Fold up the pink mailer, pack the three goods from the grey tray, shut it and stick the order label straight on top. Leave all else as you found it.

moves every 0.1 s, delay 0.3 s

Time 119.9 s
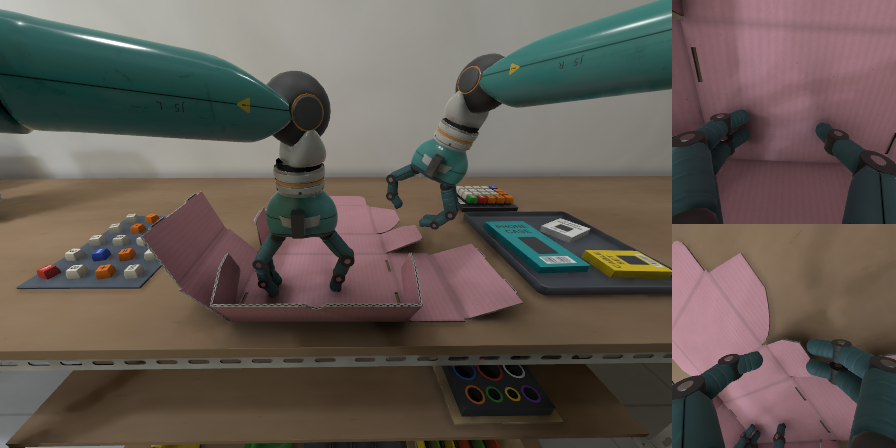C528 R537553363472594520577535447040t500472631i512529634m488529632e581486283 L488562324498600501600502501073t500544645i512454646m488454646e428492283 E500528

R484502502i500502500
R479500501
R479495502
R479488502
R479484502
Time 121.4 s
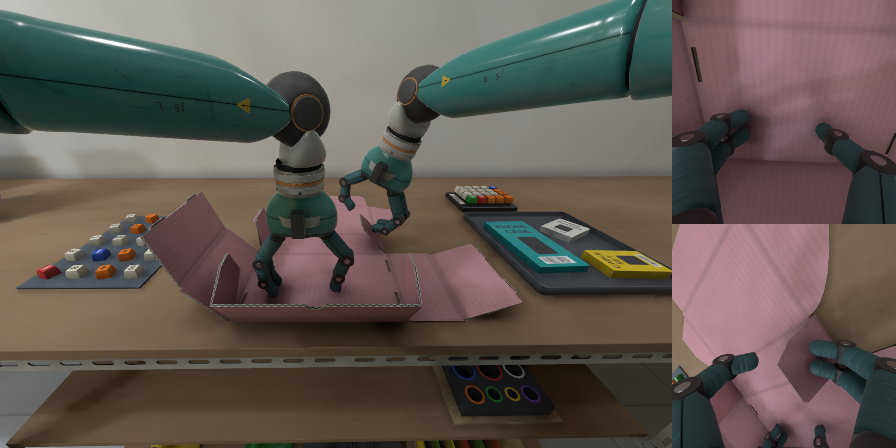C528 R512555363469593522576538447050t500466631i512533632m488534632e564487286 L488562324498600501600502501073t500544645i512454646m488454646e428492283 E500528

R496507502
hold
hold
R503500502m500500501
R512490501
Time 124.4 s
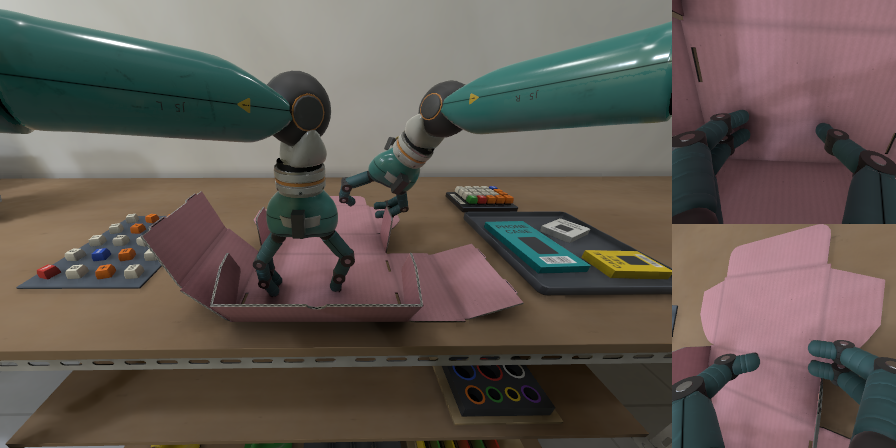C528 R514552369458581540591538519047t500468630i512531631m488532631e577490283 L488562324498600501600502501073t500544645i512454646m488454646e429492283 E500528

R499491472507500501500m500498499
R500495471507501501500
R500500473505504500500m500497498
R499503478502508500500
R499505484498513501500
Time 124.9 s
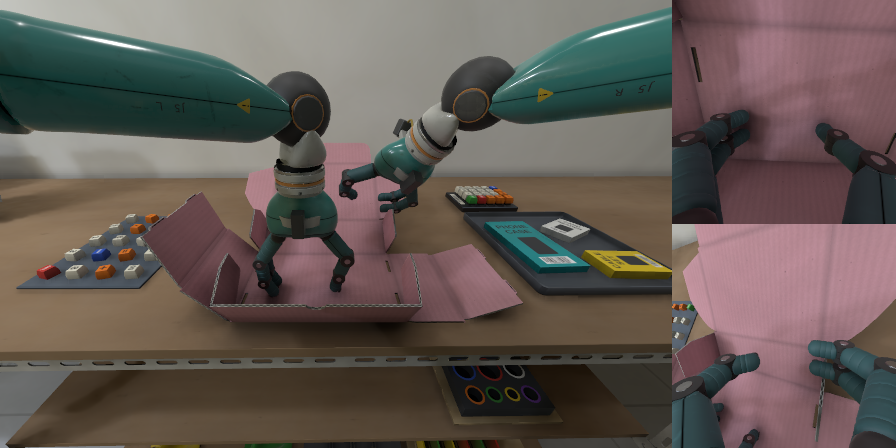C528 R514543357457573553590534526047t500468630i512531631m488533631e594485278 L488562324498600501600502501073t500544645i512454646m488454646e428492283 E500528

R500506489495517501500
R500508490494518501500
R500508491494517501500m500501501
R500506496496512500500m500502502
R500504500m500503502
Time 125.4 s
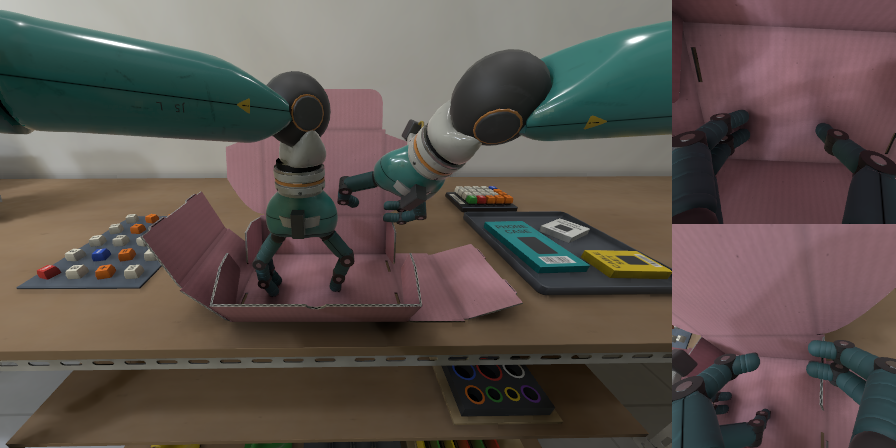C528 R514543346467572561593534511046t500467630i512531631m488529629e599490275 L488562324498600501600502501073t500544645i512454646m488454646e428492283 E500528

hold
Rm500504502
hold
Rm500505502
R500508502499500500500
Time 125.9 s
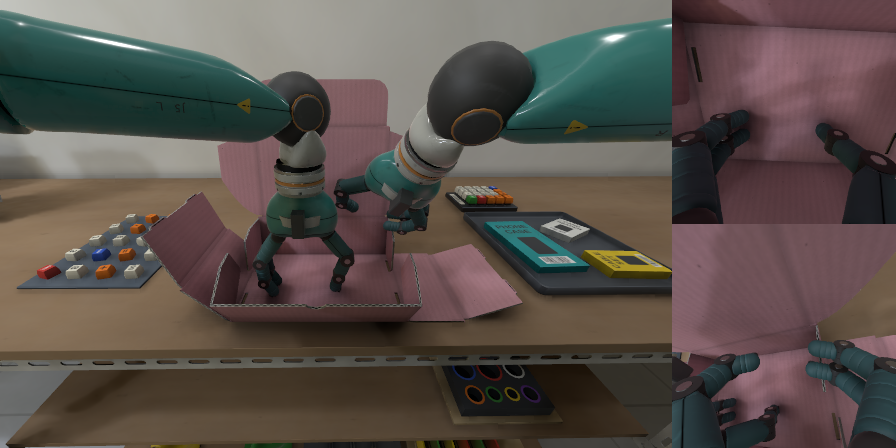C528 R514544343476575562594534494045t500467630i512531631m488529629e596493276 L488562324498600501600502501073t500544645i512454646m488454646e429492283 E500528

R500511501m500505503
R501513500m500506503
R502514500m500507504
R502515501m500508504 L498517500
R502515502m500509505
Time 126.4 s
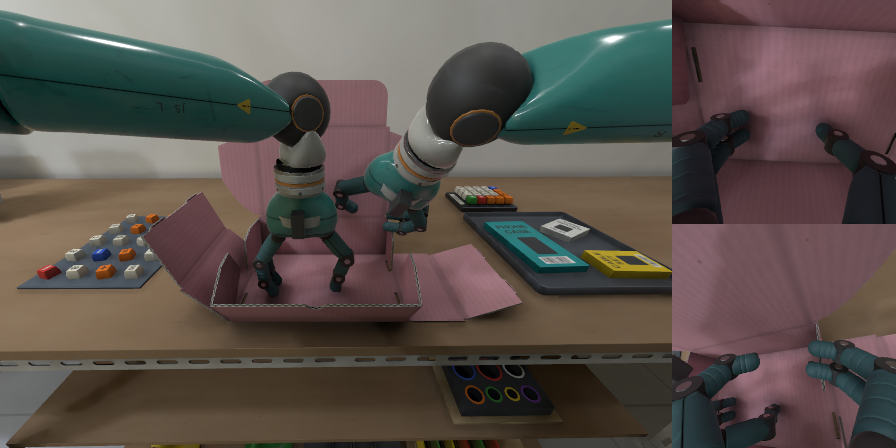C528 R514544342477575562594534494045t500467630i512531631m488529629e595493276 L488562324498600501600502501073t500544645i512454646m488454646e429492283 E500528

R502515503m500511506
R502515505m500512506
Rm500513507
Rm500514507
Rm500515507
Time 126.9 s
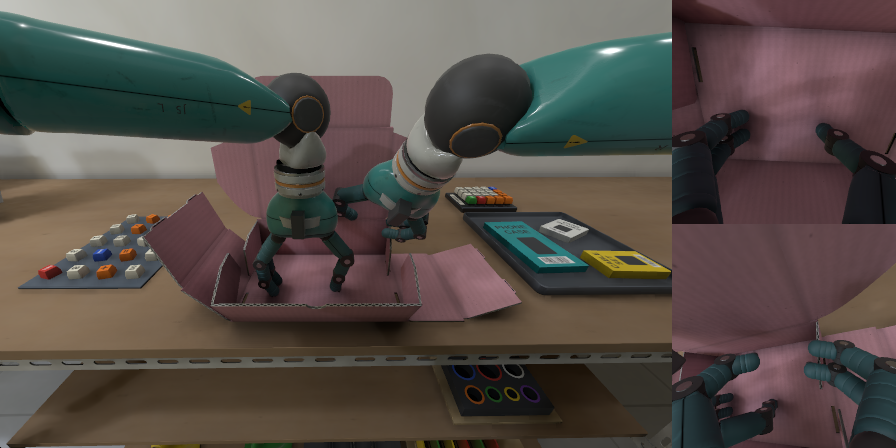C528 R514546340477576561594533494044t500467630i512531631m488527628e595495276 L488562325498600502600502501073t500544645i512454646m488454646e429492283 E500528

Rm500516508
Rm500517508 L500499503499500500500t500503501
Rm500518508 L498486503t500504501i500499501m500499501
R504513507m500518508 L497470503t500504501i500497500m500497500
R504514504m500518507 L497456501t500503500i500497500m500497500
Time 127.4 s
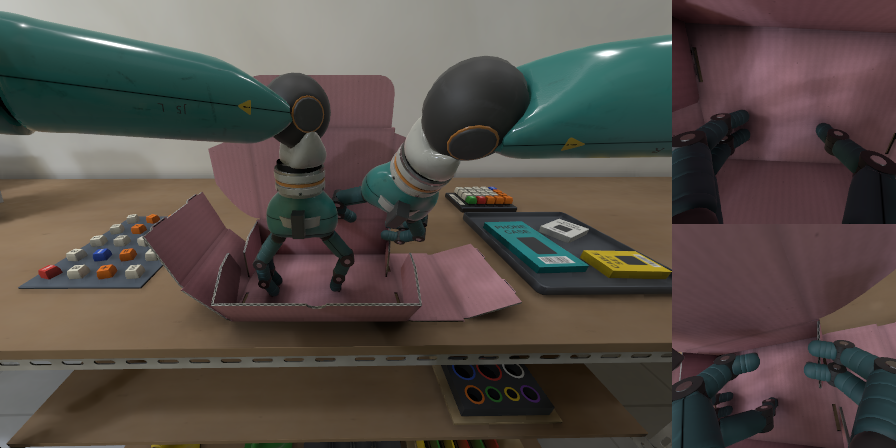C528 R513547340477576561594533494045t500467630i512531631m488527628e595495276 L488562325498600501600502501073t500545645i512454646m488454646e429492283 E500528

L496451501500500499500t500495498i500504498m500504498
R504517503m500517505 L488453501499500496500t500491493i500511490m500511490
R503519503 L476459500499500493500t500490495i500506497m500506497
L462469497499500489500t500486497i500509500m500509500
R503520503 L452479495499500486500t500498496i500502496m500502496
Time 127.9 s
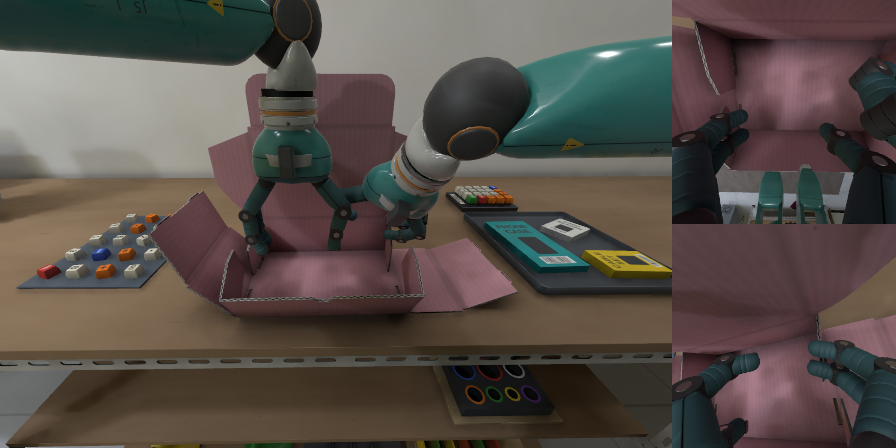C528 R514547341477575562594533494046t500467630i512531631m488531631e595495275 L486541325500600502600500501074t500546645i512455646m488455646e425483285 E500528

Rm500518506 L447485495499500485500t500494499i500506498m500506498
Rm500518506 L448487495499500485500t500487497i500512496m500512496
L455493495499496487500t500503498i500498498m500498498
L463499495500490489500t500501500i500501499m500501499
L470504495500486491500t500511500i500493498m500493498
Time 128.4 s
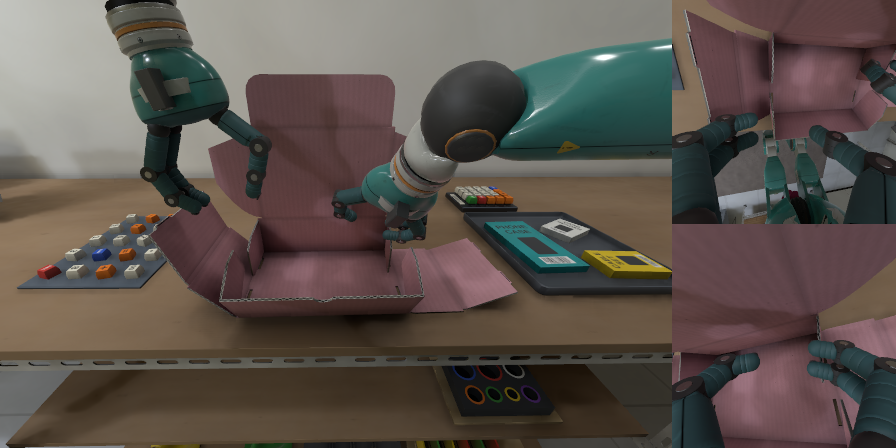C528 R514547341478575562594532494046t500467630i512531631m488531630e595495276 L463527321522597502597478501052t500534639i512466640m488465640e398477274 E500528

R504519502m500519507 L474507495500484492500t500503501i500498500m500498500
L476509495500483493500t500494499i500504499m500504499
L476511495500483493500t500501500i500499500m500499500
L476511495500483493500t500503498i500497499m500497499
L477511494500482493500
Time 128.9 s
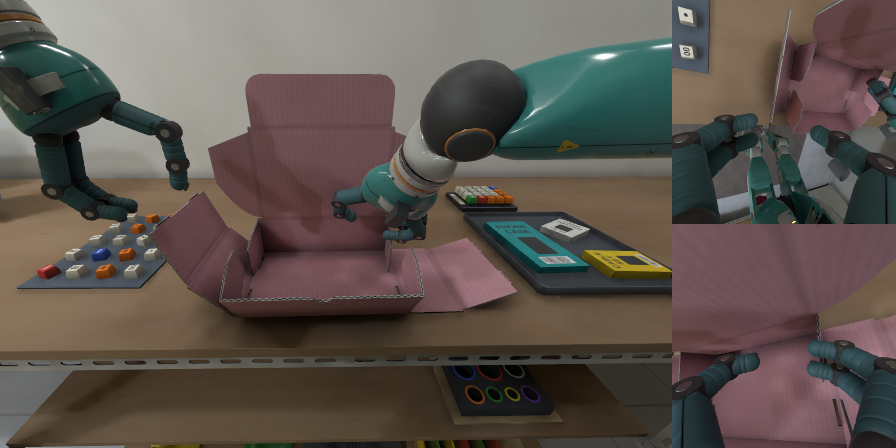C528 R514547341478575562595532495046t500467630i512531631m488531630e595495276 L446526317539591510589460521054t500536638i512465638m488465638e378478256 E500528

Rm500520507 L480512494500482493500t500503499
L483514494500483493500m500499500
L488516494501484493500
L493518495503483493500
L498521495504483493500
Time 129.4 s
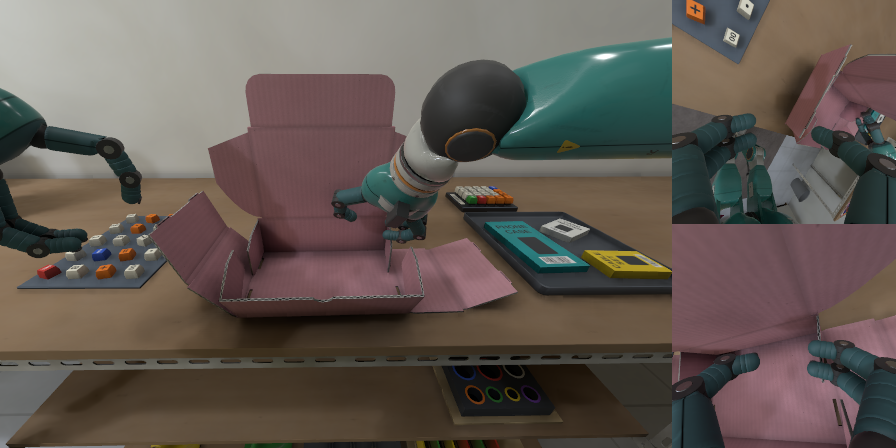C528 R514547341478575562594532495046t500467630i512531631m488531630e595495276 L434532313545586525572448547057t500538636i512463637m488463637e367476239 E500528

L502522494505484493500
L505522494505484493500
L509521494504484493500
L517518495502485494500
L524515497499486495500
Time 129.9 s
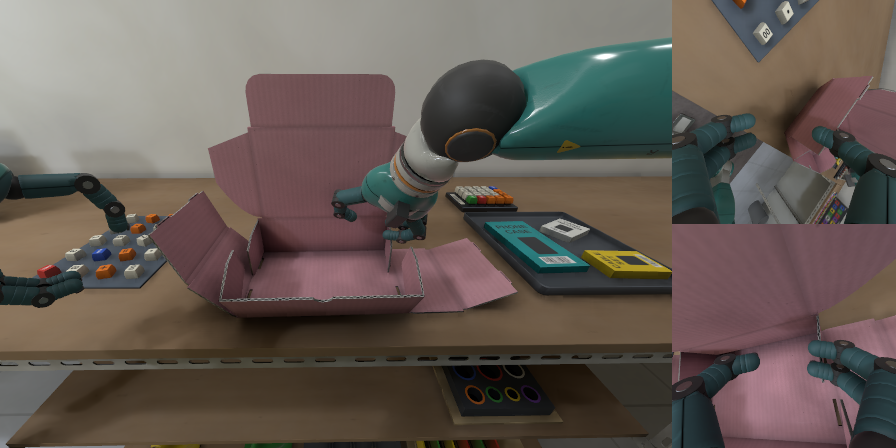C528 R514547341478575562594532495046t500467630i512531631m488531630e595495276 L432542310545577545547436561058t500538636i512463637m488463637e363475227 E500528

L532510500497488497500
L537505501495491498500
L538502501496492499500e519535521
L535502501498493500500
L534502500499494500500
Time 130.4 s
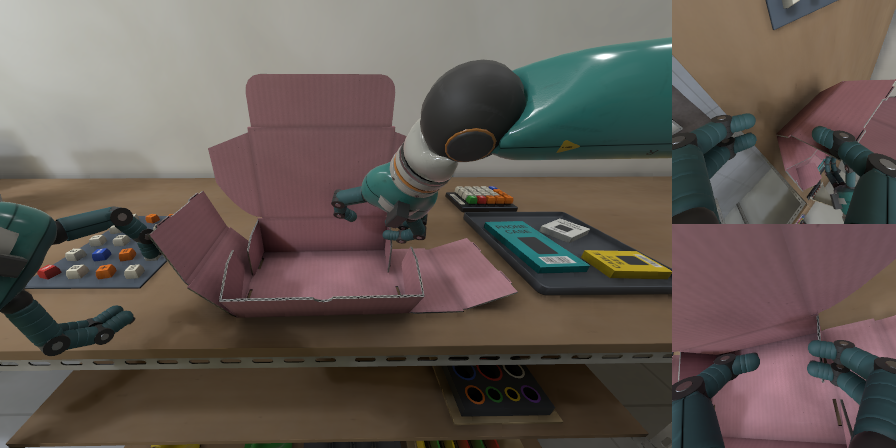C528 R514547341478575562595532495046t500467630i512531631m488531630e595495276 L444549307540573556525433570058t500538636i512463637m488463637e365491226 E500528

L531503501499495500500
L523502509499496500500
L514502517
L508501520499502501500
L507502518498507503500
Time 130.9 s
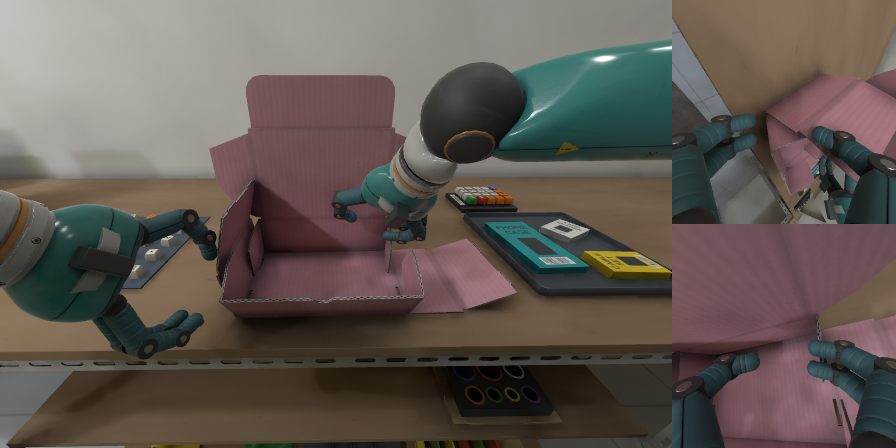C528 R514548341478575562595532494046t500467630i512531631m488531630e595495275 L462550307534574558516435574058t500538636i512463637m488463637e376509236 E500528

L507504513497512505500t500503501
L508505508496516506500t500503502
L508506506496518506500t500504502
L509507505495518507500
L507508505492513510500t500503502
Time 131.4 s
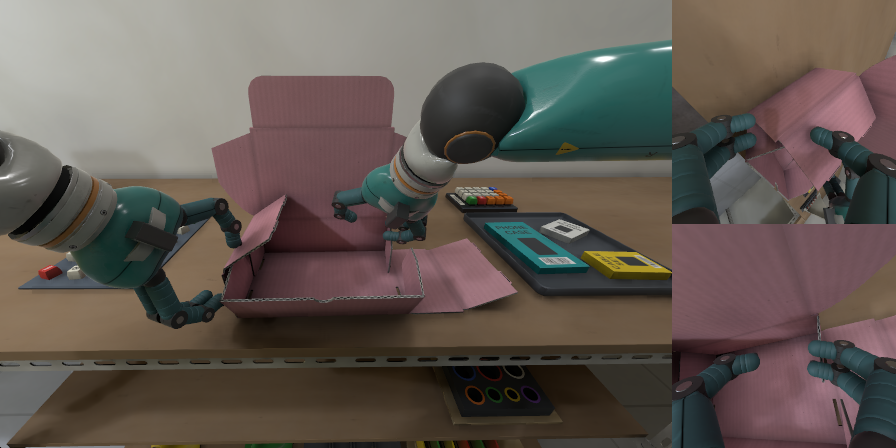C528 R514548341478575562595532495046t500467630i512531631m488531630e595495275 L465549315536577553526437573056t500536635i512463637m488463637e381509244 E500528

L509509503488508514500t500503503
R503515504 L508510504486504516500
R501501504m500496499 L504511502485502517500t500496502m500500499
R500505501m500486496 L503516500484503517500t500495502
R500507501m500484495 L503521499483504517500t500494501m500501500
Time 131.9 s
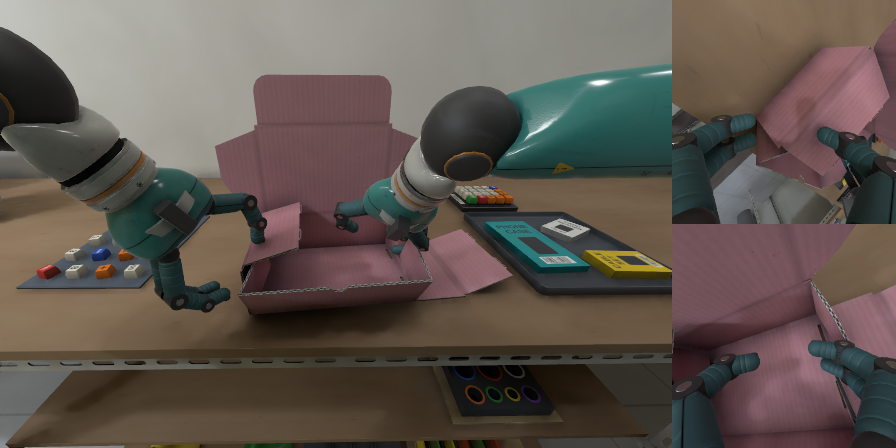C528 R514552341478576561594533494055t500467630i512531631m488548637e595497274 L468549316533587536551452571063t500543635i512463637m488463637e385501255 E500528

R500506501m500488495 L502524499482505516500t500492500i500502499m500502500
Rm500492496 L500529496481505516500t500490501i500505499m500505500
Rm500497498 L499533492481505515500t500486500i500510498m500509498
Rm500499500 L497536489482504515500t500486501i500511497m500510497
R500486504502500500500 L499501500502499499500t500489504i500507498m500507498
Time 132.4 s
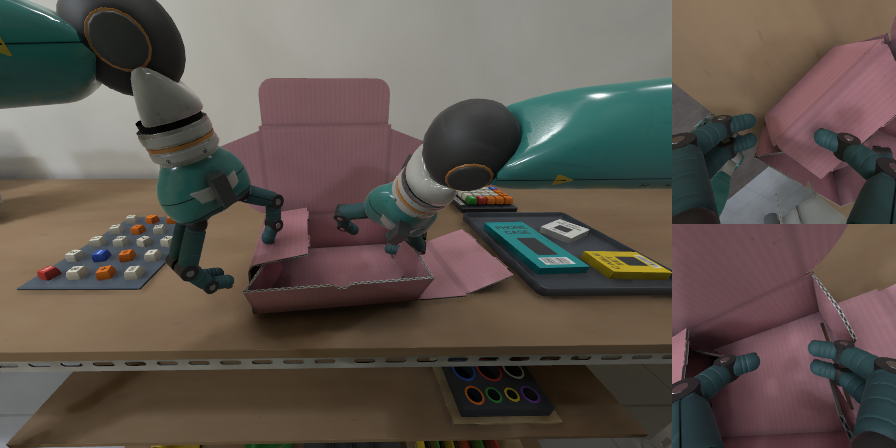C528 R514554341477575561594534494047t500467630i512531631m488533631e595498274 L470548318513598517563479575057t500538630i512464637m488464637e398496269 E500528

L497498499t500497509i500499500m500499500
Lt500507508i500492502m500492502
Lt500511505i500490502m500490502
L500505501498501501500t500511504
Lt500510503
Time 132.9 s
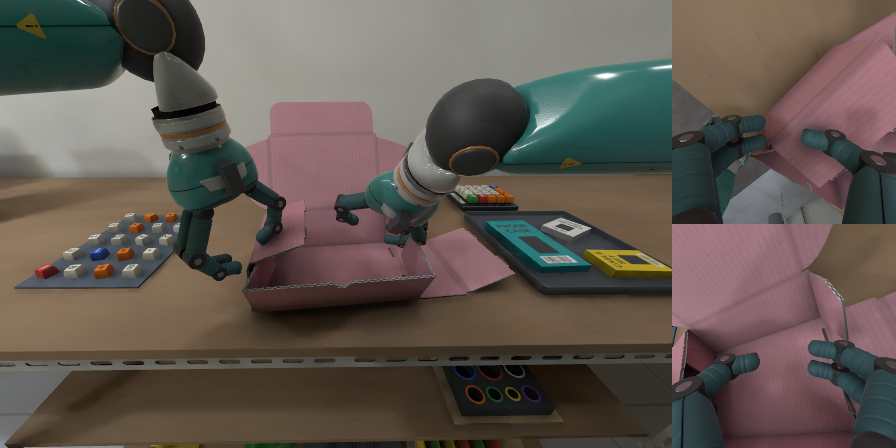C528 R514550341477574563594534495047t500467630i512531631m488531631e596497274 L471546319511598515563482575035t500526629i512474634m488474634e401494272 E500528

hold
Lt500507502
Lt500505501
Lt500503500
Lt500502501
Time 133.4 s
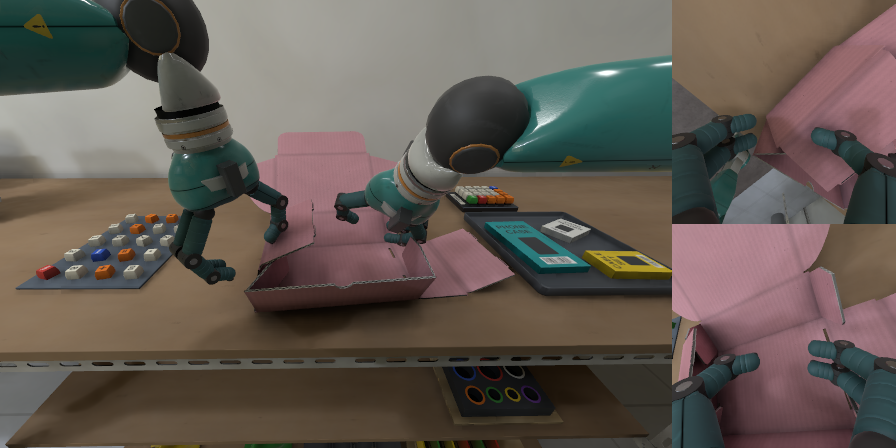C528 R514549342477574563594534495047t500467630i512531631m488531631e596496274 L471547319510599514564483575056t500537633i512464636m488464636e402493272 E500528

hold
hold
R500477505501500500500 L488495500498501502500t500497499i500503496m500503496
R500458510 L476490498496502503500i500501500m500501500
R502459513500497500500 L470490497496503502500t500497500i500500501m500500501
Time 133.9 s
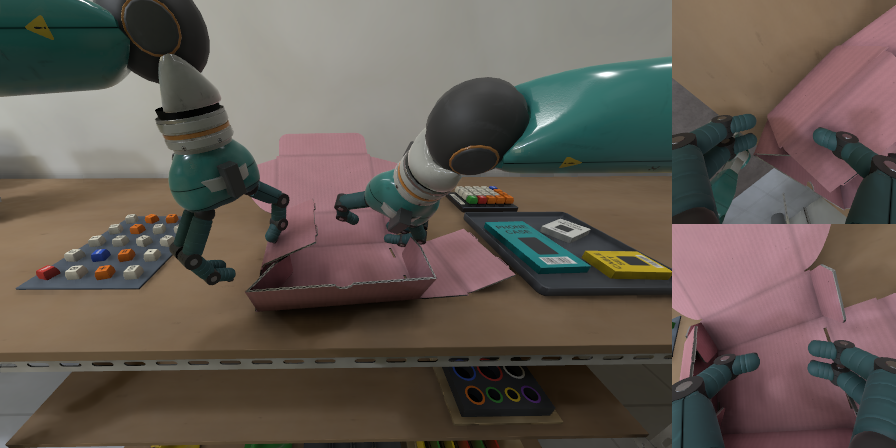C528 R514549342477574563594534495047t500467630i512531631m488531631e596496274 L471547319510599514564483575057t500538633i512464636m488464636e402494272 E500528

R506474511498493500500 L469495496496505501500t500500502i500498502m500498502
R510481511498489500500 L466496497499507500500t500501502
R511487510497485500500 L464495498501508498500t500503504i500495505m500496505
R511491510497484500500 L465493498502509497500t500505507i500494506m500495506
R512492511497484500500 L469489500502511497500
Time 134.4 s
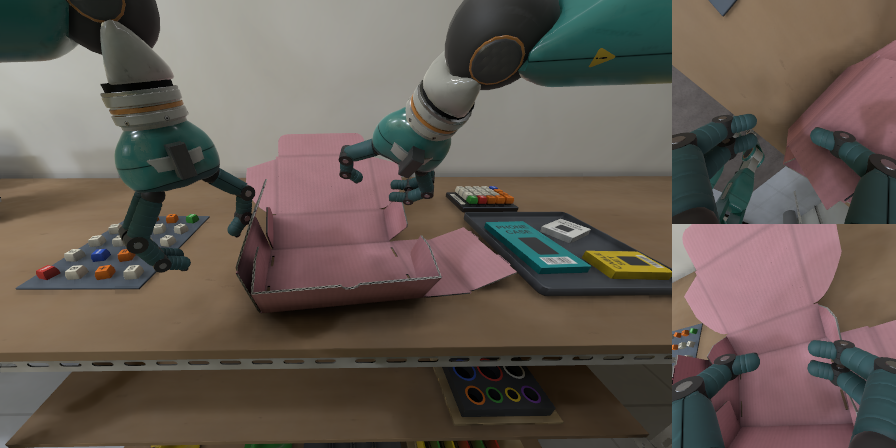C528 R516532347472574561594534501047t500467630i512531631m488531631e598487276 L458542317508599509569489571054t500536633i512465636m488464636e395489269 E500528

R513492511497484500500 L479484502500512499500i500499503
R512492510498485500500 L488478503499512501500
R507496506499490500500 L494475505499512502500m500500501
R502500502499496500500 L500476506498513502500t500502503i500498503m500497504
L516479509498514503500t500507505i500494504m500494505
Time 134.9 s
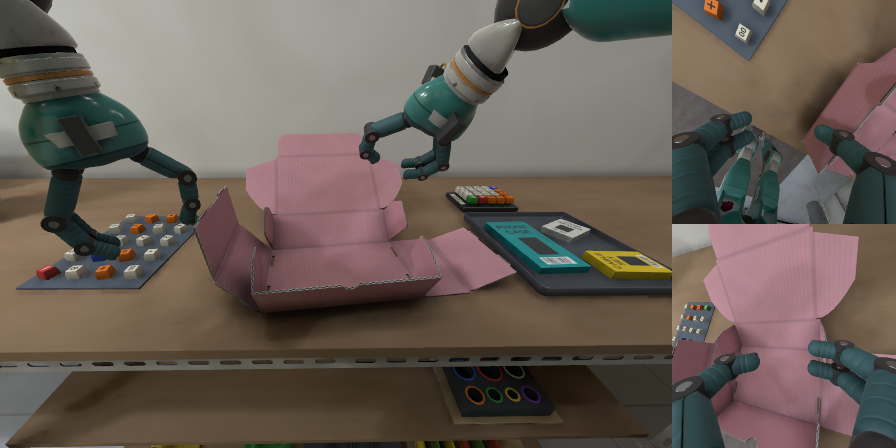C528 R522525352456576547590535527047t500467630i512531631m488531631e603479274 L443535317513599509581485556065t500541641i512459642m488459642e383484260 E500528

L532482513498515504500t500506504m500495503
L544486515498514504500
L550490515498513504500
L552496514499512505500
L552501512499510505500
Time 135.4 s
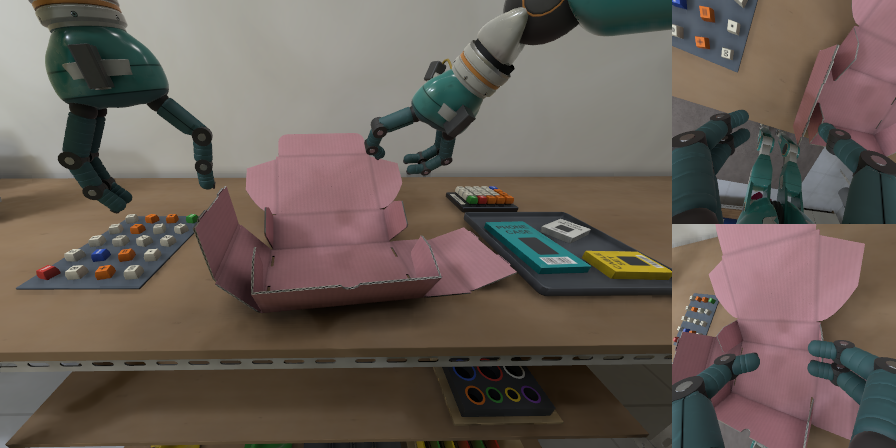C528 R523525353453577544588536532047t500467630i512531631m488531631e603478274 L451523322509600503594490534077t500548645i512453646m488454647e390478268 E500528

L552507509499508504500
L552512507500506503500
L548519505500506503500
L542527504500505503500
L526539503500503502500
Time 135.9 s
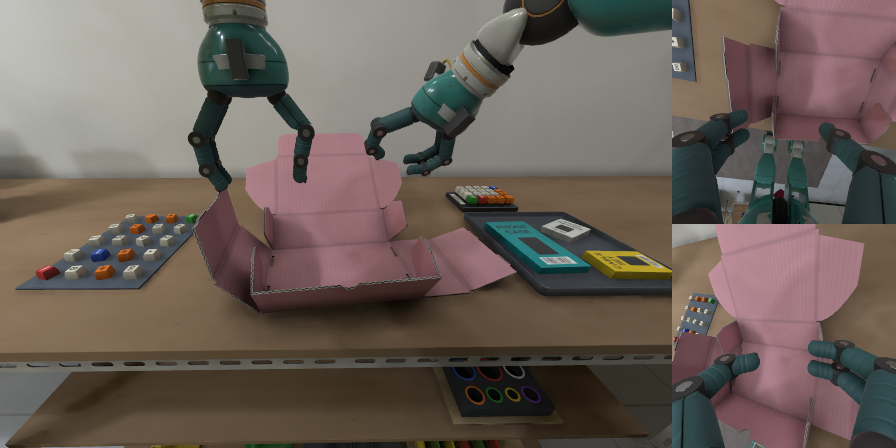C528 R523525353453577544588535532047t500467630i512531631m488531631e603478274 L479523329501600499599499515078t500548646i512453647m488453646e418475283 E500528

L510544501
L501531500
hold
L500501500
hold
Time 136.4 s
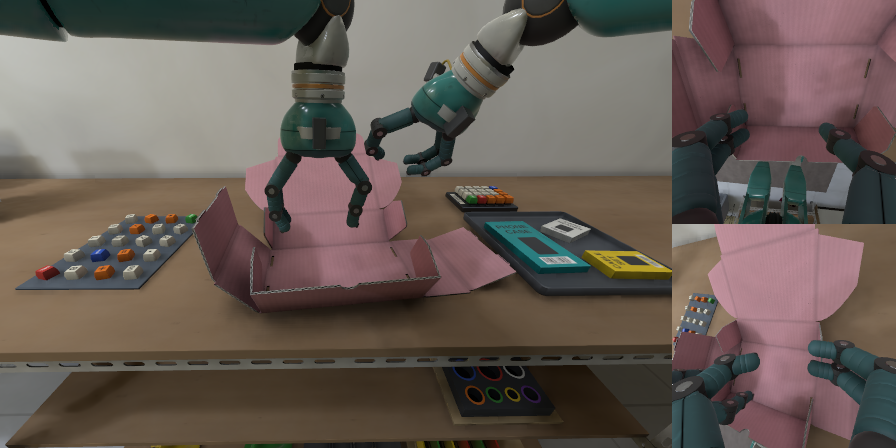C528 R523525353453577544588536532047t500467630i512531631m488531631e603478274 L493540330497600498599503510078t500548646i512453647m488453646e437482286 E500528

hold
L500500500
hold
hold
R500500500
hold
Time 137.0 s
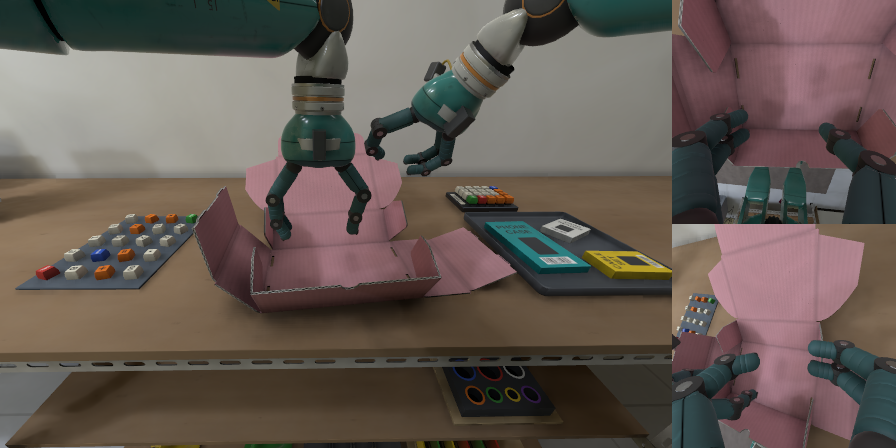C528 R523525353453577544588536532047t500467630i512531631m488531631e603478274 L493541331497600499599503510078t500548646i512453647m488453646e436483285 E500528

R500501500 L500502499
R500503499 L500504498
R500504499 L500505498
R500503499
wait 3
L501518500501499500500
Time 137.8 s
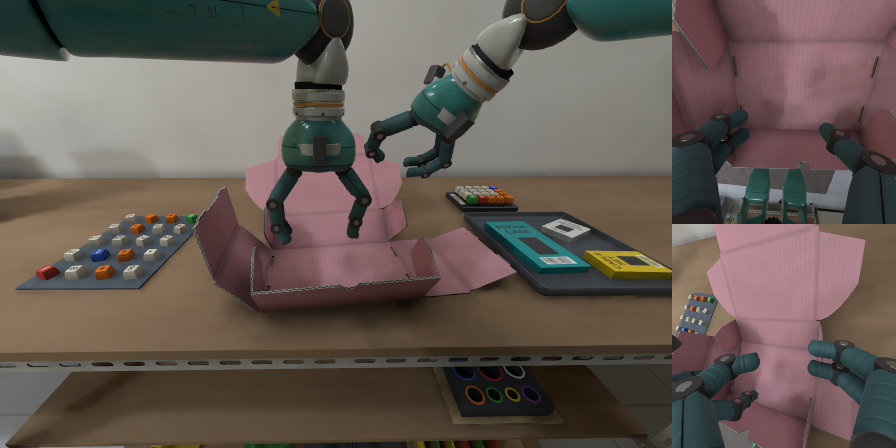C528 R523526353453577544588536532047t500467630i512531631m488531631e603479274 L493543330497600499599503510078t500548646i512453647m488453646e436484285 E500528

L502536500501497499500
L501540500
L501533500501498499500
L501524500
L501517500e505511495
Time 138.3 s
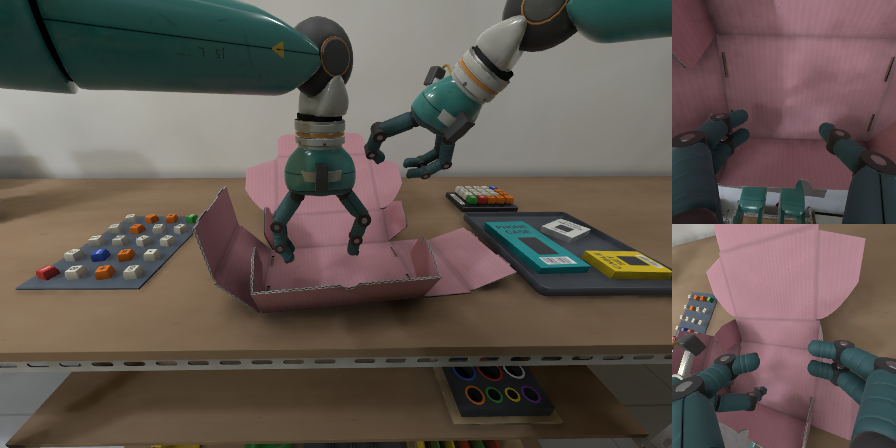C528 R523526353453577544588536532047t500467630i512531631m488531631e603479274 L494550330498600500599502512078t500548646i512453647m488453646e437488284 E500528

L500509500
hold
hold
hold
hold
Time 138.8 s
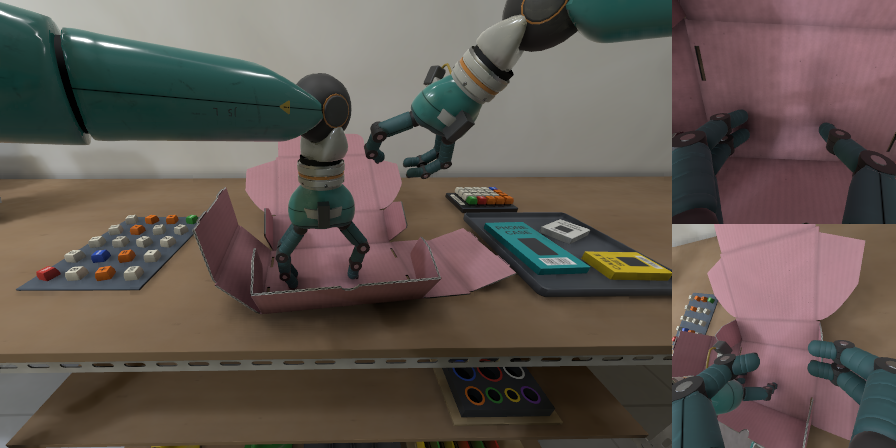C528 R523526353453577544588536532047t500467630i512531631m488531631e603479274 L494562330499600501599501513078t500548646i512453647m488453646e439495282 E500528

L500503500
L500506500
L500509500
L499512499i500501500
L499514499t500501500
L499515499
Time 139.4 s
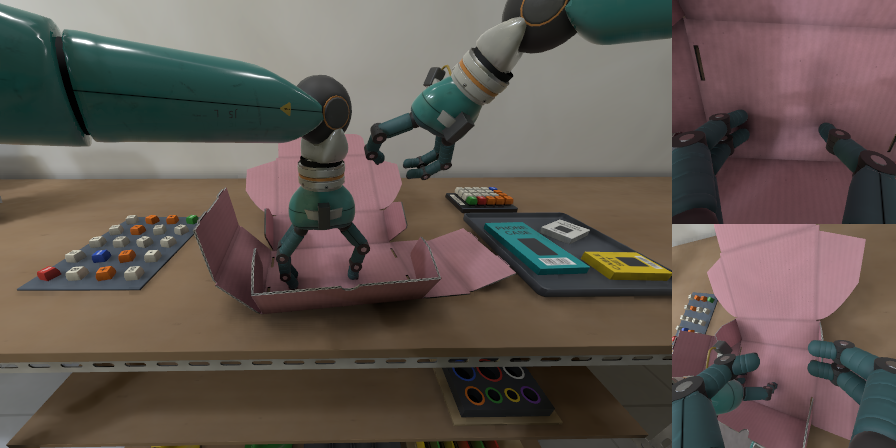C528 R523526353453577544588535532047t500467630i512531631m488531631e603479274 L494563331499600501599501513078t500548646i512452646m488453646e439495282 E500528

Li500502501m500501501
L498515499
L496515498499501501500i500503501
L492515496499502500500t500502501
L488514493499504500500m500501502
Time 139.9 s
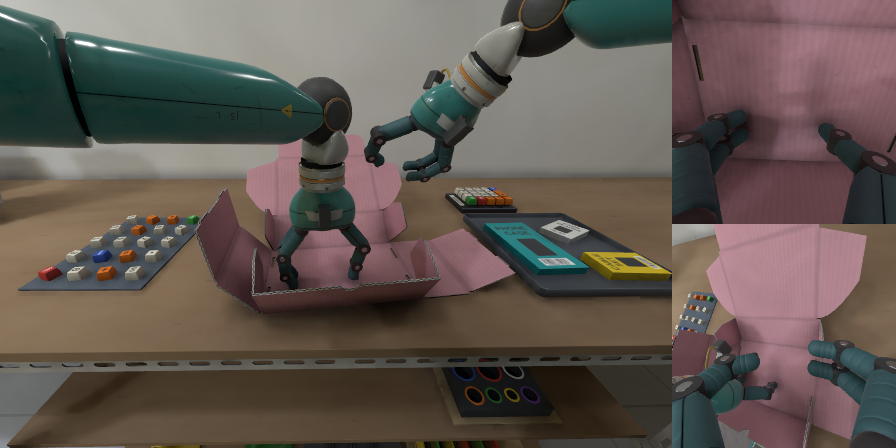C528 R523527353453577544588536532047t500467630i512531631m488531631e603479274 L494563331499600501599501513078t500547645i512451646m488452646e439495282 E500528

L484514490499505500500i500501502m500499502
L481514487499505500500t500497501m500495502
L480515487499505500500i500497502
L481515489499505500500t500495500i500495501m500492501
L484515491498504500500t500494500i500494501m500492501
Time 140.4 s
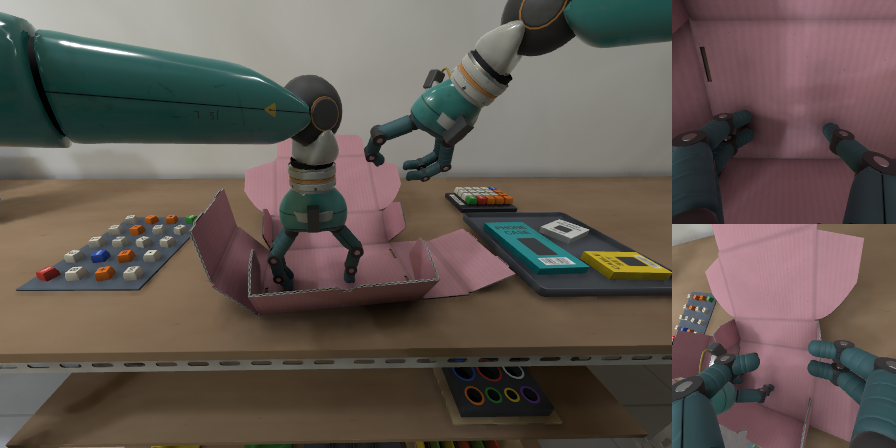C528 R523527353453577544588536532047t500467630i512531631m488531631e603479274 L490563328498600501600502508077t500552645i512457646m488459646e435495282 E500528

L488516493t500493500i500493501m500491501
hold
Lt500494501i500494501m500494501
Lm500497501
Lt500495501m500500501
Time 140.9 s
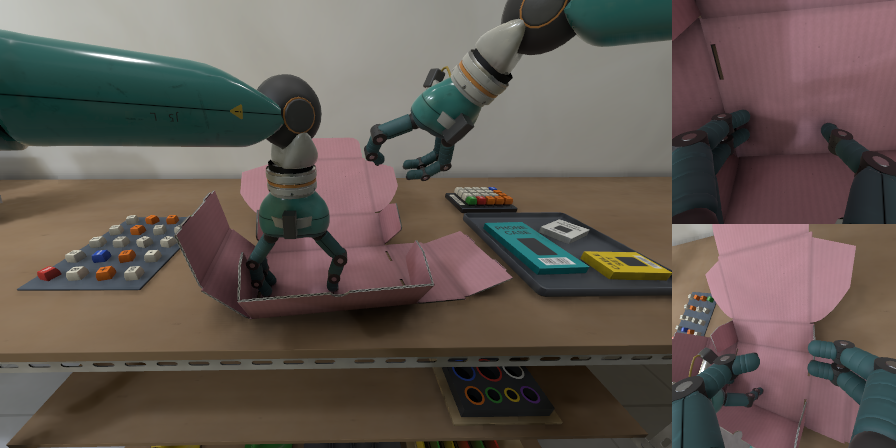C528 R523527353453577544588536532047t500467630i512531631m488531631e603479274 L485563325498600501600502501080t500550645i512454647m488452647e427495281 E500528

Lt500495500i500501500m500501500
Lt500491500i500507500m500506500
Lt500484499i500512500m500512500
R497501504 Lt500480498i500515499m500515500
R487509517501501500500 Lt500481499i500513500m500513500
R478517530502502500500 Lt500489500i500510500
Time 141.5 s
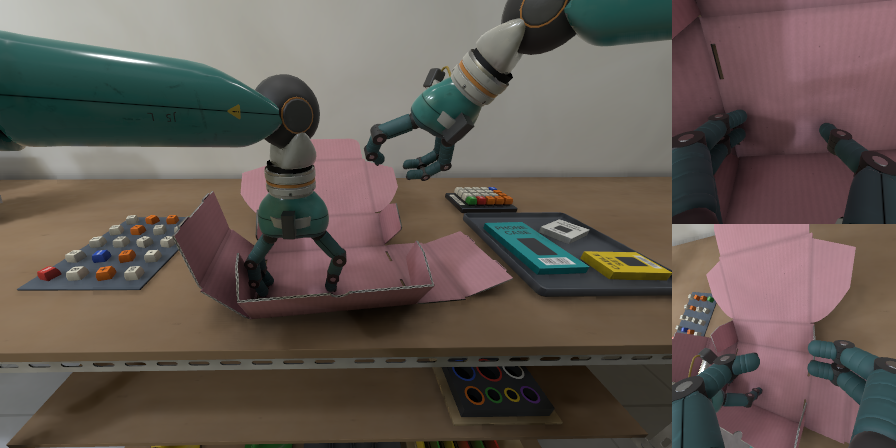C528 R523527353453577544588536532047t500467630i512531631m488531631e603479274 L485563325498600501600502501081t500549645i512452646m488449646e427495281 E500528

R478523531 Lt500497501i500503501m500508501
R485525526501502500500 Lt500500501i500501501m500506501
R493526519 Lt500501501i500499501m500504501
R498524510502500500500 Lt500502501i500497501m500502501
R500517496503500501500 Lt500503501
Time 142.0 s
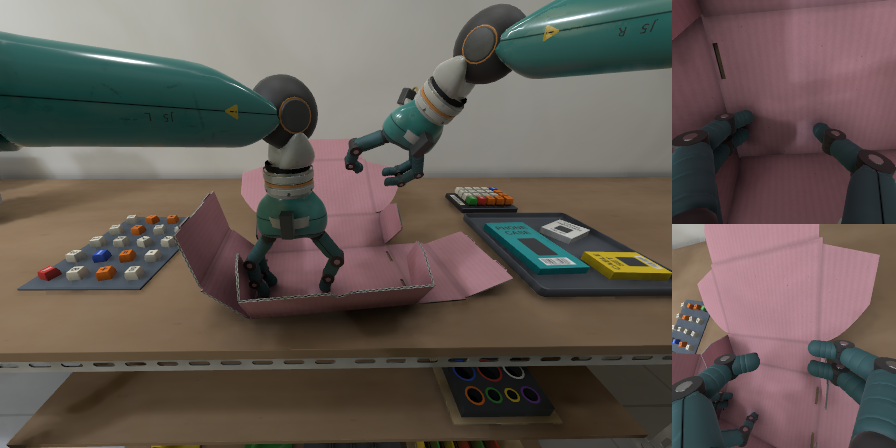C528 R515534363454576546588535531047t500467630i512531631m488531631e592483279 L485563325499600501600501501068t500541645i512459646m488453646e426495281 E500528

R501509484505500501500 Lt500504501i500496501m500501501
R502502478507500501500 Lt500505501
R502500476507501500500 Li500495501m500500501
R501503479503504500500
R500505485500508501500m500501500e509505495 L498516498
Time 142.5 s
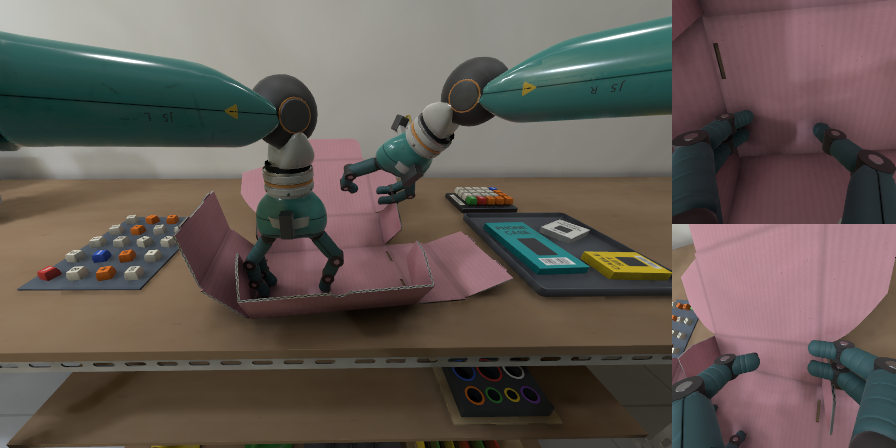C528 R514542362454572551588534532046t500467630i512531631m488531631e590489279 L485563325498600501600502501068t500541645i512459646m488453646e426495281 E500528

R500506492497513501500 Lt500506501
R500506496495516500500
R500506498494517500500m500502501
R501506499495516501500
R501505500497511501500m500503502
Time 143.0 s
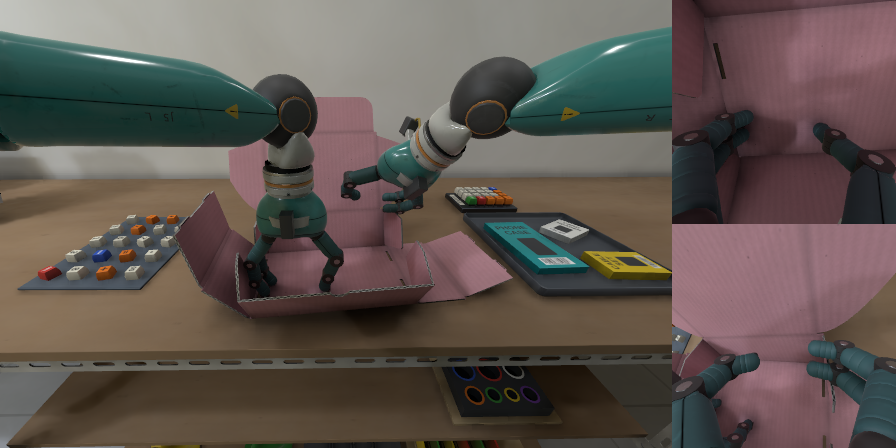C528 R515542354462571559592533520046t500467630i512531631m488530630e597491275 L485563325498600501600502501068t500541645i512459646m488453646e426495281 E500528

R501504501
Rm500503502
hold
Rm500503501
hold
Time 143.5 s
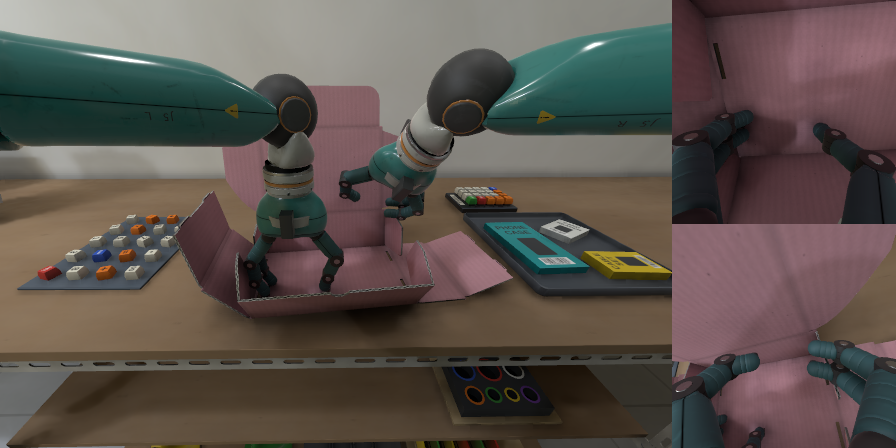C528 R515543353473574561594533501046t500467630i512531631m488531630e593493276 L485563325498600501600502501068t500541645i512459646m488453646e426495281 E500528

Rm500503501
hold
hold
R499502509501498500500
R498500517502496499500
R498502521501496500500
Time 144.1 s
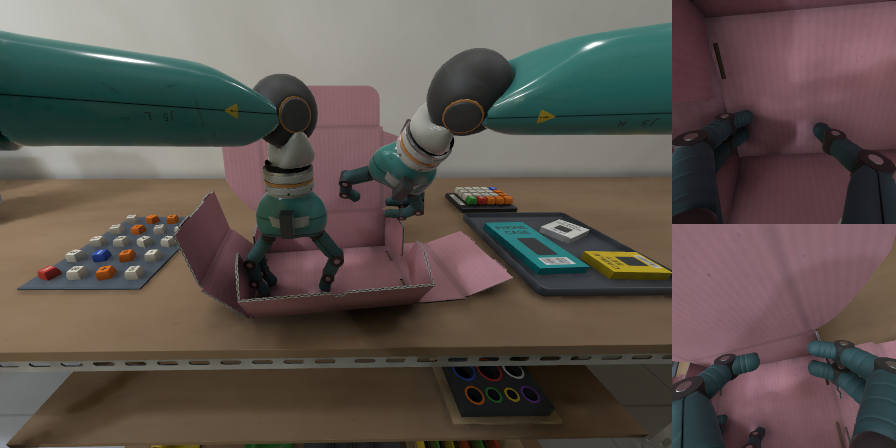C528 R515543353473574561594533501047t500467630i512531631m488532631e593493276 L485563325498600501600502501068t500541645i512459646m488453646e426495281 E500528

R498505521501497500500
R499509521
R499510518
R500509505
R500508491m500502502
